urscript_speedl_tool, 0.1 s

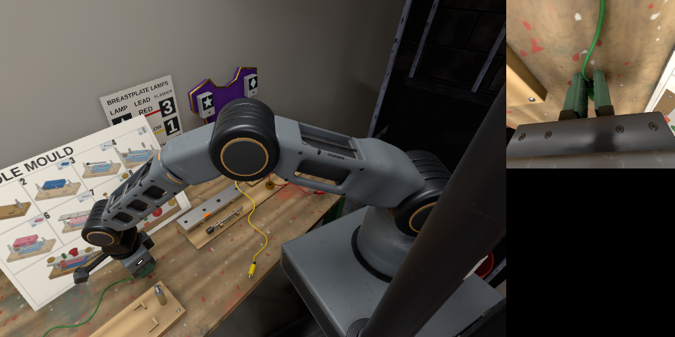R -279 604 368, 9 99 9, -73 0 69, 11. Base. Camera 618, -1 63 78, 100 2 0

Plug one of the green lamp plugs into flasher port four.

speedl(in_tool([-0.017, 0.045, -0.059, 0.02, 0.12, 0.09]), a=5)
rq_move(255)
set_base([0.000, 0.000, 0.00])
